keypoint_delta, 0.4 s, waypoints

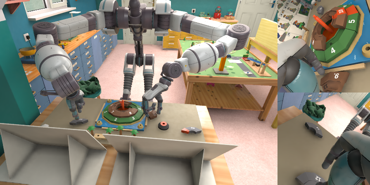R -314 568 732, 0 100 -3, -2 3 100, 20, tips 21 30 153, 23 86 155, 9 54 93. L 76 600 774, 10 97 -22, 93 -1 37, 27, tips 21 -25 153, 22 -91 155, 8 -54 93. Base. Camera 648, 0 52 85, 100 0 0

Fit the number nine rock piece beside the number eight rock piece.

R500500500500500504500500495t500500500i500500499m500500500 L511502510503499506507499497t500500500i500500500m500500500 B500500500
